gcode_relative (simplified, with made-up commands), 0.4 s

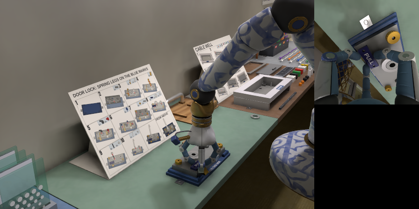R 422 156 855, 0 0 -100, 36 -93 0, 31, tips 0 -23 132, 23 13 133, -19 10 131. Base. Camera 136 1042 1426, 41 -84 -36, -90 -43 -2

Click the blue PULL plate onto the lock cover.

G91 G1 X0.0 Y0.1 Z3.7 A0.0 B0.0 C0.0 S35.6
M100 (thumb) 0.0 -2.4 -0.1
M100 (index) -1.5 -0.2 0.0
M100 (middle) -1.2 1.4 1.0
